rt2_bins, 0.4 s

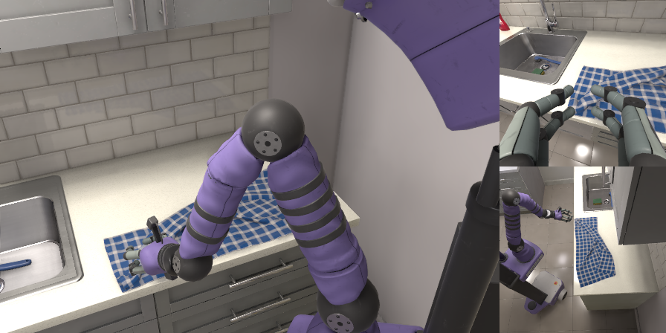R 519 -170 1040, 64 -56 -52, -67 -74 -3, 24, tips 18 -20 147, 18 20 147, -18 20 147, -18 -20 146. Camera 168 629 1860, 10 -82 -57, -99 -12 0

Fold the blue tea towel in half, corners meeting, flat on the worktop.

0 123 121 128 129 134 132 182 128 122 128 128 135 128 128 134 128 128 121 128
